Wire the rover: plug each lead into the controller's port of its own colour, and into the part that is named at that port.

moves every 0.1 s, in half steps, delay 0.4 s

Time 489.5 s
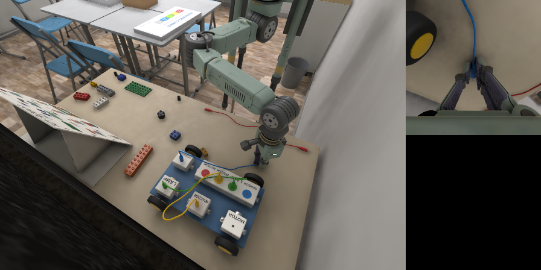C552 R552642332506600500485500599011e498580406

R492394486488482522500
R488396481487482525500
R485398476487482525500
R481400469487482525500
R477402463486482523500
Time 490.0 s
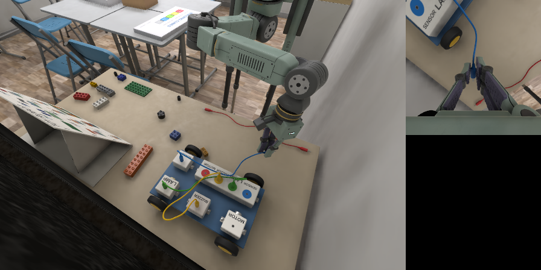C552 R551618330489599490470507595011e501564407

R469418451486482523500e525468498
R461434437487482525500e519498486
R456470430487482525500e512514481
R453504425486482523500e503518486
R456542430486482523500e490540485
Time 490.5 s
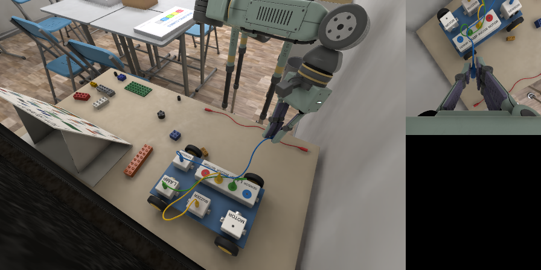C552 R547590323471592474453510588011e508547408

R465572440484482524500e479560485
R473592453484480524500e472560494
R479598466486480523500
R487594475487482520500
R492584484489486516500
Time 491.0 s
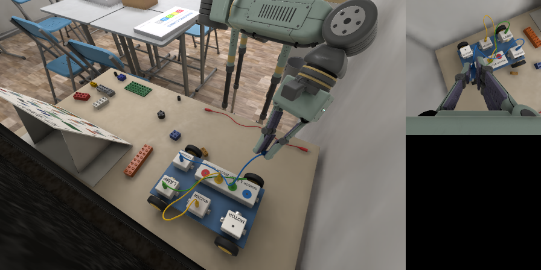C552 R535584305457580458437507577011e511551404

R495562492491490513500
R498536497495494508500
R500516500
R500506500
hold
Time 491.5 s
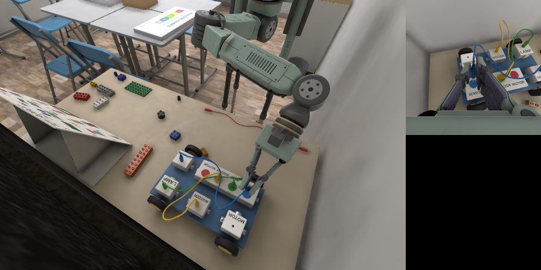C552 R530608295451564442424501565011e505564403

hold
hold
R501510502
R502520503
R502522503
R504518502
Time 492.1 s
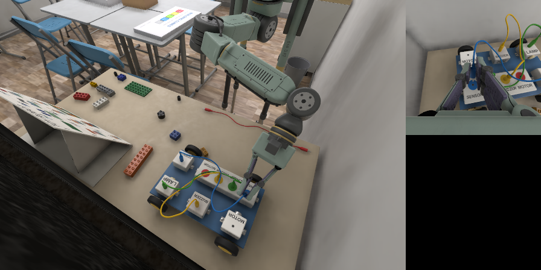C552 R530613295450562439423500563011e504566403

R503512501
R501510502
R502508503
R503502505502500499500
R507500507506500494500
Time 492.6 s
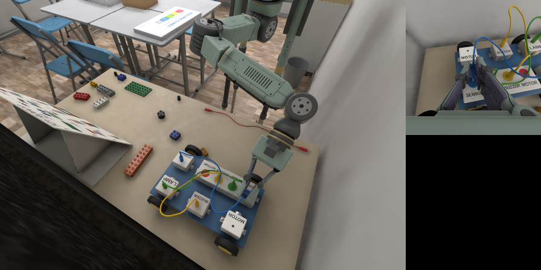C552 R530617296450561439423500563011e504568403

R509498511509500492500
R511498510509500492500
R511500510512500493500
R509502511510498494500
R508506509507498493490
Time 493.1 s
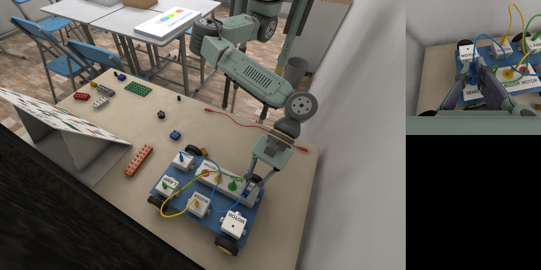C552 R531617297451564440423501563011e504568403

R505508504
R503512501
hold
hold
hold
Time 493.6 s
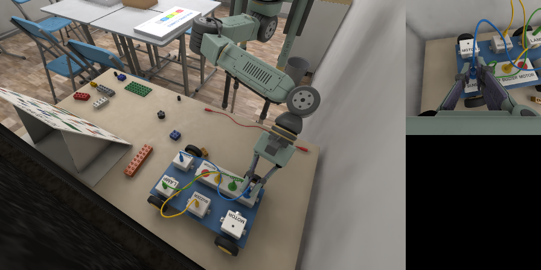C552 R533616299455570444422501563011e503568403

hold
R503516501500500500500
R503520501498500501500
R503524501498500501500
R503524501
R502528499
R500532500
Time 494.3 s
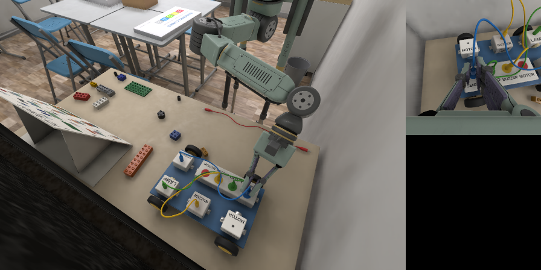C552 R533617299455569444422500563011e504568403

R500538500
R502540499
R501540497
hold
hold
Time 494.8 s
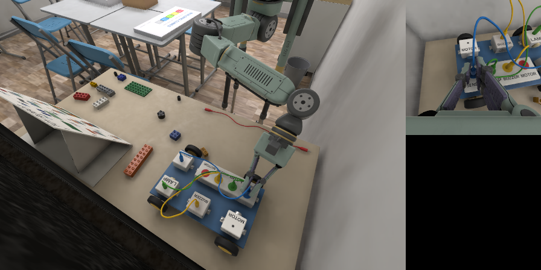C552 R533618299453567442423501563011e503569403

hold
R500524500
R500516500
R500508500
R502500499
R502498499
hold
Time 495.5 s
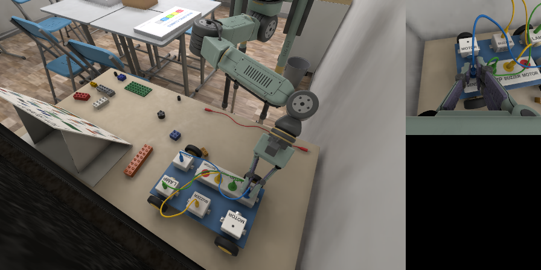C552 R533619299453567442423501563011e503569403

hold
R500498500500500500513
hold
hold
hold
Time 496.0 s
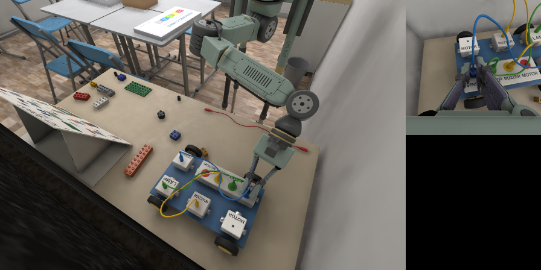C552 R533619299454568443423500563011e503569403

hold
hold
R502498503
R504492507
R506478510502498499500
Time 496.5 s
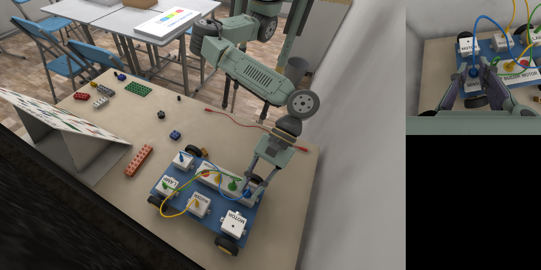C552 R533619299454568443423500563024e504569403

R510462515504494500500
R509448522508486502500
R506438529512480504500
R500434538515474505500
R494438546517470504500
R488446557518470503500
